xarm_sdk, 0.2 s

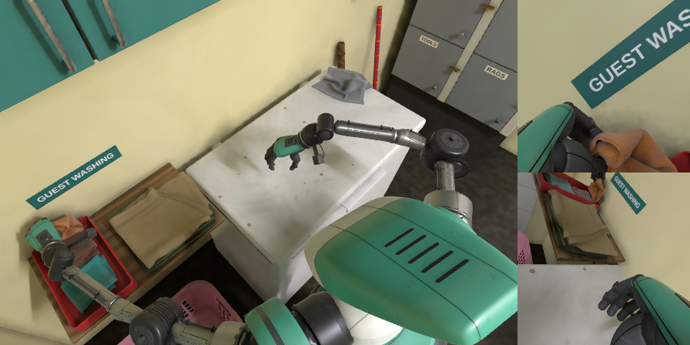R 517 -102 1001, 5 6 -100, 56 83 8, 49, tips 15 15 124, 21 79 125, 4 79 125, -13 80 121, -28 81 109. L 715 627 969, 57 13 -81, -77 -24 -59, 0, tips 9 -44 121, 17 -61 125, 6 -45 63, -10 -43 56, -22 -42 51. Base. Camera -12 256 1906, 50 -26 -83, -50 -86 -4
right.set_servo_cartesian([517.5, -102.3, 1000.6, 175.4, 0.2, 145.9])
right.set_gripper_position(436)
right.move_thumb(15.0, 14.7, 124.3)
right.move_index(21.3, 78.7, 125.2)
right.move_middle(4.0, 79.2, 125.4)
right.move_ring(-12.8, 79.6, 121.5)
right.move_little(-27.6, 81.5, 109.4)
left.set_servo_cartesian([715.5, 626.8, 969.5, -144.1, -2.2, -74.3])
left.set_gripper_position(0)
left.move_thumb(8.8, -44.0, 120.6)
left.move_index(16.8, -61.1, 124.8)
left.move_middle(6.4, -45.0, 63.0)
left.move_ring(-10.0, -43.2, 55.8)
left.move_little(-21.9, -41.9, 50.8)
base.move(0.0, 0.0, 0.0)

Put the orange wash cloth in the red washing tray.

right.set_servo_cartesian([517.5, -102.4, 1000.6, 175.4, 0.2, 145.9])
right.set_gripper_position(438)
right.move_thumb(15.1, 15.3, 124.3)
right.move_index(21.3, 78.3, 125.3)
right.move_middle(4.0, 78.7, 125.4)
right.move_ring(-12.8, 79.8, 121.5)
right.move_little(-27.5, 81.8, 109.4)
left.set_servo_cartesian([723.5, 626.1, 966.7, -141.7, -2.0, -74.4])
left.move_thumb(20.6, -75.5, 101.8)
left.move_index(23.6, -21.9, 101.6)
left.move_middle(6.4, -45.1, 63.0)
left.move_ring(-10.1, -43.4, 55.7)
left.move_little(-21.4, -41.7, 51.3)
base.move(0.0, 0.1, 0.0)
